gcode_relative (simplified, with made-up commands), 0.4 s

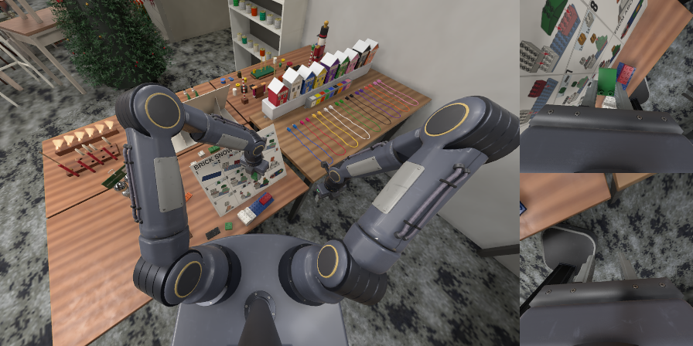R 358 -283 111, 0 0 -100, 32 -95 -1, 42. L 444 18 169, 4 -3 -100, -51 -86 0, 30. Base. Head 0 58. Camera 42 -1 835, 53 0 -85, 0 -100 0

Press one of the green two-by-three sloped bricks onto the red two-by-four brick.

T1 G91 G1 X0.0 Y-0.4 Z-0.2
T2 G91 G1 X-22.9 Y-39.9 Z-66.0 A1.2 B1.1 C-9.5 S0.0
